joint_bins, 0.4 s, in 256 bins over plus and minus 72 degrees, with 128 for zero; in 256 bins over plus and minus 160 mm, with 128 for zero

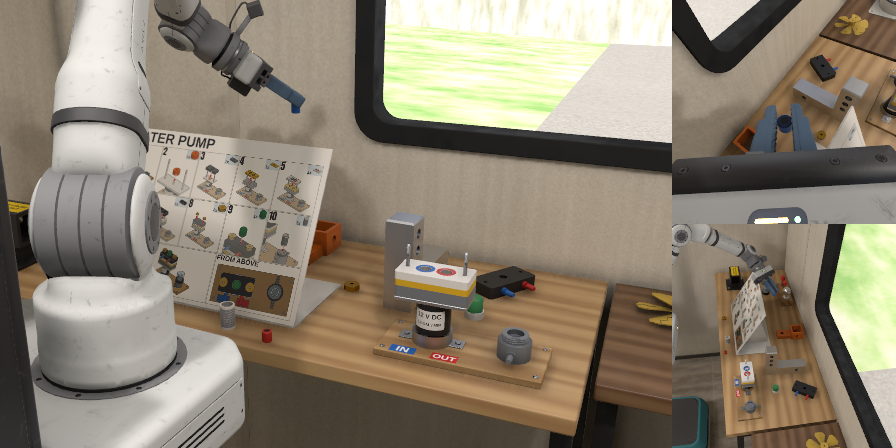R joints -26 27 98 -66 60 -65, 667 95 334, 53 -63 -57, -77 -63 -1, 14. Torso joints 597. Base. Camera -508 -542 566, 85 40 -33, 43 -90 1

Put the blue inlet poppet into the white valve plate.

144 122 139 128 130 133 15 128 128 128 128
